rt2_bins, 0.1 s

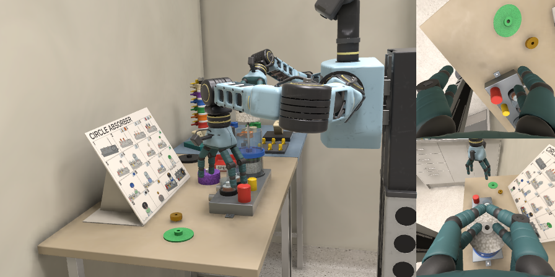R 363 -62 289, 9 83 -54, 99 -11 1, 0, tips 19 -5 131, 19 8 131, -19 20 131, -19 -14 131. L 362 299 150, 0 -1 -100, 86 -52 0, 105, tips 19 60 131, 19 -61 131, -19 -60 131, -19 60 131. Base. Camera 69 1327 506, 29 -93 -23, -96 -29 -5

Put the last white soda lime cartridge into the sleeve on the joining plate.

0 128 128 126 128 128 128 255 128 128 128 128 128 128 128 128 128 128 128 128 128 128 128 128 128 128 17 128 128 128 128 128 128 128 128 128 128 128 128 128 128 128
